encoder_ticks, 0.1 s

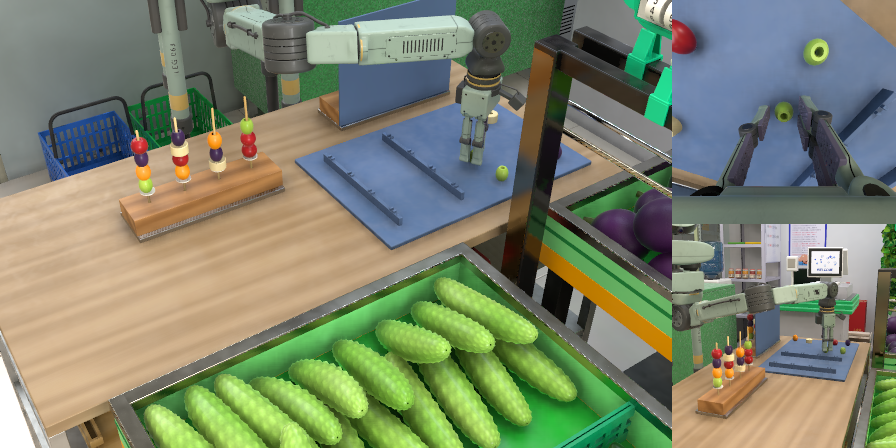R joints -1 105 -92 82 -75 90 36, 653 396 42, 0 0 -100, 72 -69 0, 36. Torso joints 588. Base. Camera 1928 -240 934, -76 21 -61, 27 96 -1
2032,3243,998,2976,1196,3072,2463,36,588,0,0,2048

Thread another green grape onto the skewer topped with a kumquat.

2032,3239,994,2978,1193,3068,2464,19,588,0,0,2048
